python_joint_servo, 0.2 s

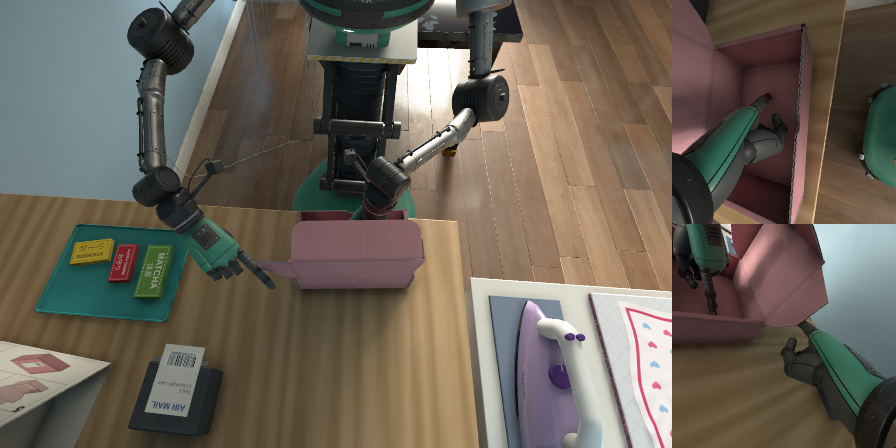R joints 66 43 -68 65 105 -47 -50, 626 -205 890, 10 14 -99, 59 79 17, 0, tips 31 83 87, 26 144 97, 5 40 64, -10 37 59, -21 38 54. L joints 44 14 -45 81 38 -90 -5, 487 54 826, -30 30 -91, -63 65 42, 0, tips 32 -83 88, 28 -146 94, 5 -40 64, -10 -37 59, -21 -38 54. Torso joints 293. Base. Camera 861 28 1551, -47 -6 -88, -10 99 -2
right.servo_j([1.152, 0.755, -1.184, 1.132, 1.834, -0.828, -0.874])
right.gripper.move(0.000)
right.move_thumb(0.031, 0.083, 0.087)
right.move_index(0.026, 0.144, 0.097)
right.move_middle(0.005, 0.040, 0.064)
right.move_ring(-0.010, 0.037, 0.059)
right.move_little(-0.021, 0.038, 0.054)
left.servo_j([0.768, 0.253, -0.786, 1.421, 0.667, -1.565, -0.088])
left.gripper.move(0.000)
left.move_thumb(0.032, -0.083, 0.088)
left.move_index(0.028, -0.146, 0.094)
left.move_middle(0.005, -0.040, 0.064)
left.move_ring(-0.010, -0.037, 0.059)
left.move_little(-0.021, -0.038, 0.054)
torso.move(0.293)
base.move(0.000, 0.000, 0.000)

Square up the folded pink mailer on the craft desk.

right.servo_j([1.129, 0.863, -1.227, 1.339, 1.726, -0.716, -0.652])
right.move_index(0.027, 0.143, 0.096)
left.servo_j([0.776, 0.244, -0.799, 1.391, 0.664, -1.584, -0.092])
left.move_index(0.025, -0.132, 0.108)
left.move_middle(0.006, -0.040, 0.064)
left.move_ring(-0.011, -0.036, 0.059)
